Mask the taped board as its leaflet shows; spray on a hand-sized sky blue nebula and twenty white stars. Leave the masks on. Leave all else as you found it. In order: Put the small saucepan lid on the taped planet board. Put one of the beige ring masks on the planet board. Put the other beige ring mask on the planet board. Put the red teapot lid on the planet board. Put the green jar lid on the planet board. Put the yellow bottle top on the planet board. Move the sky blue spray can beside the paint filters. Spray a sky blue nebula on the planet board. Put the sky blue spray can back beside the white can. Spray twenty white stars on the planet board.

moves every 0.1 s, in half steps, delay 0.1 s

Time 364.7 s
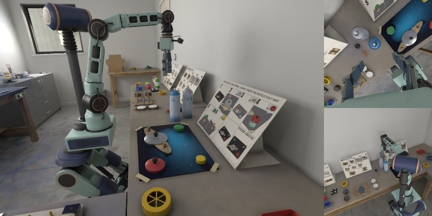C520 R508533494500600500474500403100e424477472

hold
hold
hold
hold
hold
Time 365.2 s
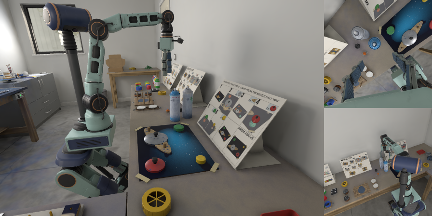C520 R508533494500600500474500403100e424477472

hold
hold
hold
hold
hold
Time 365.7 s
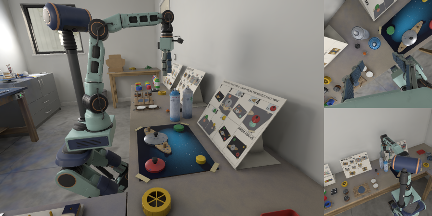C520 R508533494500600500474500403100e424477472

hold
hold
hold
hold
hold
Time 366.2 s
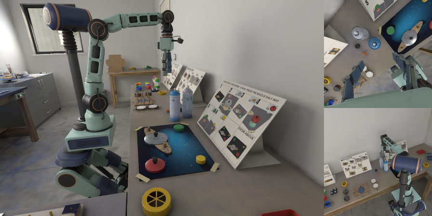C520 R508533494500600500474500403100e424477472

hold
hold
hold
hold
hold
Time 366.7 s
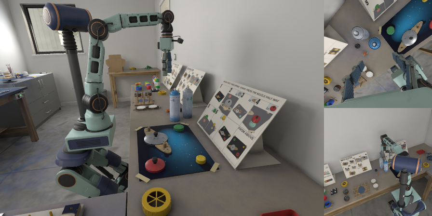C520 R508533494500600500474500403100e424477472

hold
hold
hold
hold
hold
